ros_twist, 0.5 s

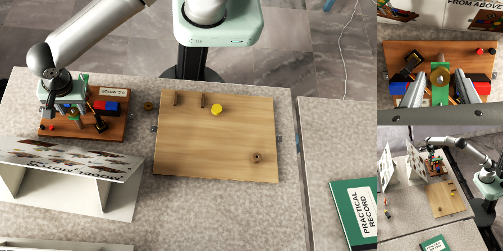R 469 -405 119, 0 0 -100, -2 -100 0, 43. Base. Camera 911 -157 923, -43 8 -90, 5 100 6

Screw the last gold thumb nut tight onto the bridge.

twist: {linear: {x: -0.013, y: 0.036, z: 0.095}, angular: {x: 0.00, y: 0.00, z: 0.90}}
gripper: {position: 0.055}
cmd_vel: {linear: {x: 0.000, y: 0.000}, angular: {z: 0.000}}
